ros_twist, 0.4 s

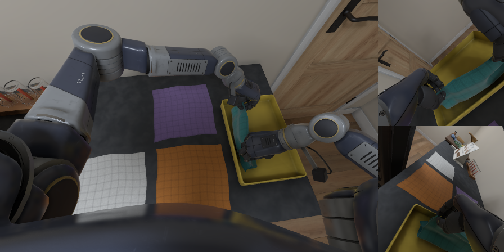R 266 -185 93, 0 -1 -100, -11 99 -1, 0, tips 16 45 122, 21 57 126, 4 55 125, -13 50 122, -28 52 109. L 460 -163 97, 0 0 -100, -11 99 0, 0, tips 17 -45 121, 21 -58 125, 4 -60 124, -12 -55 122, -28 -56 109. Base. Head 6 64. Camera 95 4 652, 43 4 -90, 10 -99 0

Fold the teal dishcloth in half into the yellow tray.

right_twist: {linear: {x: 0.010, y: -0.047, z: -0.040}, angular: {x: 0.00, y: 0.00, z: 0.01}}
right_gripper: {position: 0.000}
right_thumb: {thumb_x: 0.000, thumb_y: 0.000, thumb_z: 0.000}
right_index: {index_x: 0.000, index_y: 0.000, index_z: 0.000}
right_middle: {middle_x: 0.000, middle_y: 0.000, middle_z: 0.000}
right_ring: {ring_x: 0.000, ring_y: 0.000, ring_z: 0.000}
right_little: {little_x: 0.000, little_y: 0.000, little_z: 0.000}
left_twist: {linear: {x: 0.011, y: -0.048, z: -0.039}, angular: {x: 0.00, y: 0.00, z: 0.01}}
left_gripper: {position: 0.000}
left_thumb: {thumb_x: 0.000, thumb_y: 0.000, thumb_z: 0.000}
left_index: {index_x: 0.000, index_y: 0.000, index_z: 0.000}
left_middle: {middle_x: 0.000, middle_y: 0.000, middle_z: 0.000}
left_ring: {ring_x: 0.000, ring_y: 0.000, ring_z: 0.000}
left_little: {little_x: 0.000, little_y: 0.000, little_z: 0.000}
cmd_vel: {linear: {x: 0.000, y: 0.000}, angular: {z: 0.000}}
head: {pan: 0.00, tilt: 0.00}
